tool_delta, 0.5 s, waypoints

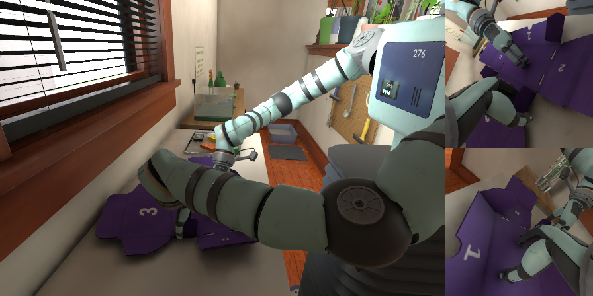R 4 409 541, 0 100 -1, -34 -1 -94, 55, tips 15 3 104, 18 71 105, 4 71 105. L -83 392 427, -8 99 -12, -11 -13 -99, 27, tips 13 -20 104, 17 -60 106, 3 -59 106. Base. Camera 424, 1 40 92, 100 -2 0

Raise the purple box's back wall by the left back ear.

R500498513500500500485t497507500i500501501m500502501 L499502496498500499499t500500500i501501499m500500500 B500500500
